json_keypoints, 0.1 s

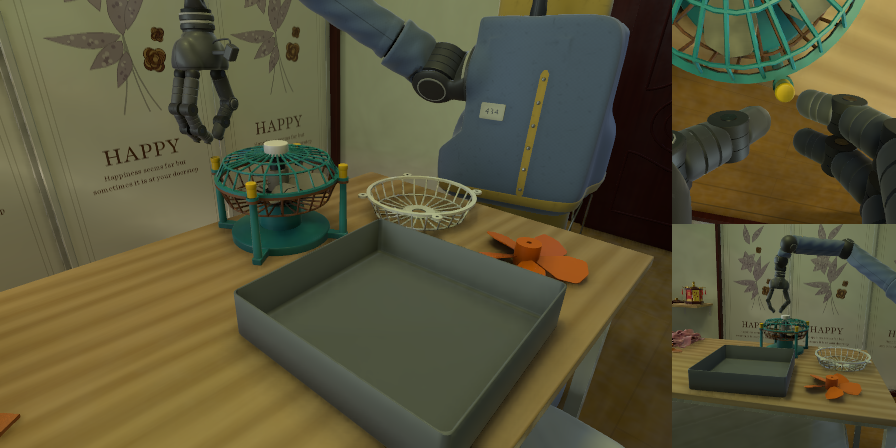R 762 -427 202, 6 4 -100, 100 3 6, 17, tips 0 -21 175, 15 18 177, -15 18 177. Base. Camera 1295 236 384, -75 -51 -43, -56 83 -1
{"arm": {"points": [754.9, -432.2, 321.4, 744.2, -427.8, 200.6, 780.8, -426.6, 203.0], "thumb": [0.0, -21.1, 174.5], "index": [15.2, 18.1, 176.7], "middle": [-15.2, 18.1, 176.7]}, "base": [0.0, 0.0, 0.000]}

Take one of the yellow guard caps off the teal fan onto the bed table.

{"arm": {"points": [754.3, -431.2, 322.7, 740.0, -426.9, 201.6, 783.7, -425.4, 204.4], "thumb": [0.0, -24.1, 177.0], "index": [15.2, 22.8, 178.4], "middle": [-15.2, 22.8, 178.4]}}
